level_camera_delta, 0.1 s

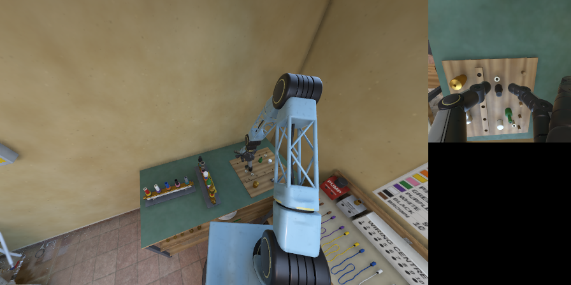R 241 935 648, -2 100 4, -32 -5 95, 35, tips 0 -30 176, 30 123 159, 0 28 178, -30 125 157. Base. Head 3 47. Camera 1103, 0 73 68, 100 0 0

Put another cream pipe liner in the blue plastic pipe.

R527551508500500499501t500500500i500502499m500500500r500500500 B500500500
